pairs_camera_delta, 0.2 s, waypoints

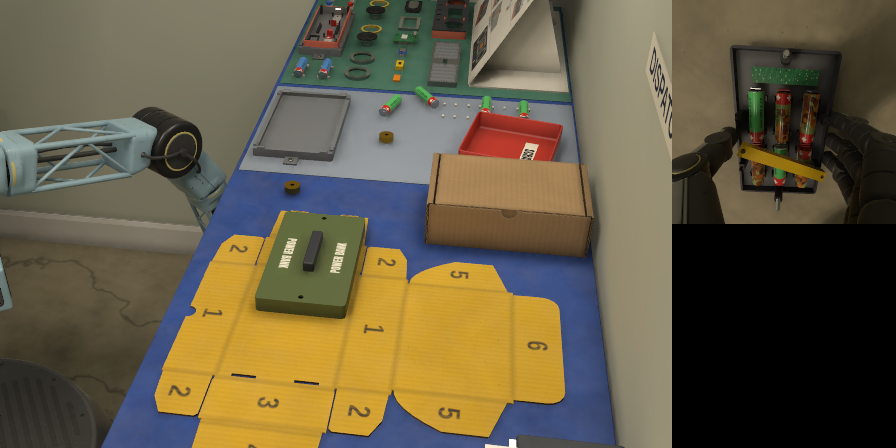R -206 355 2256, 0 82 57, 82 -33 47, 116, tips 0 -74 176, 30 66 178, 0 66 178, -30 66 178. Base. Camera 1610, 0 -82 -57

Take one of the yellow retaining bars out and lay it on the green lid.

position x=-2 y=-18 z=-12 rotation rx=+0.0 ry=+0.0 rz=+0.0 grip=-15 thumb thumb_x=+0 thumb_y=+28 thumb_z=+1 index index_x=+0 index_y=-17 index_z=+0 middle middle_x=+0 middle_y=-16 middle_z=+0 ring ring_x=+0 ring_y=-14 ring_z=+0 | base forward=+0 left=+0 turn_left=+0.0
